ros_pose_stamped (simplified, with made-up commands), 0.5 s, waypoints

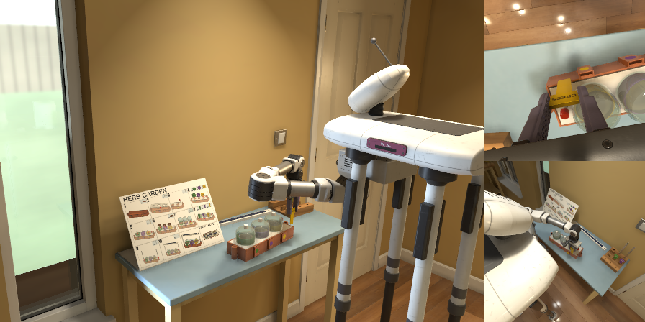R 543 -6 153, 0 -1 -100, -12 99 -1, 35. Base. Camera -710 1349 900, 74 -62 -28, -64 -77 3
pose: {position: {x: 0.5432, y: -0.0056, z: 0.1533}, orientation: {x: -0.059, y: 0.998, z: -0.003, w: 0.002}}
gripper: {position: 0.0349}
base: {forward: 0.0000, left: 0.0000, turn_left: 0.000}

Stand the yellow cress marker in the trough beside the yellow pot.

pose: {position: {x: 0.5479, y: 0.0368, z: 0.1365}, orientation: {x: -0.069, y: 0.998, z: 0.000, w: 0.000}}
gripper: {position: 0.0254}
base: {forward: -0.0001, left: 0.0000, turn_left: 0.000}
